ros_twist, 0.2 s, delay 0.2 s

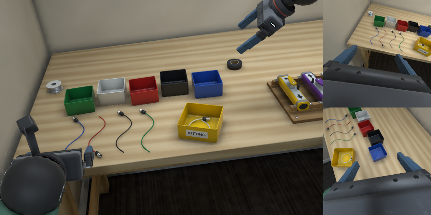R 510 -547 207, 72 9 -69, 30 -94 19, 110. L 695 35 174, 56 -67 -49, -79 -61 -8, 110. Camera 224 364 635, 45 -69 -57, -87 -49 -9

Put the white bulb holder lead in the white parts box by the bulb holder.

right_twist: {linear: {x: 0.080, y: 0.079, z: -0.019}, angular: {x: -0.09, y: 0.54, z: -0.20}}
right_gripper: {position: 0.110}
left_twist: {linear: {x: 0.000, y: -0.001, z: 0.000}, angular: {x: 0.00, y: 0.00, z: 0.00}}
left_gripper: {position: 0.110}
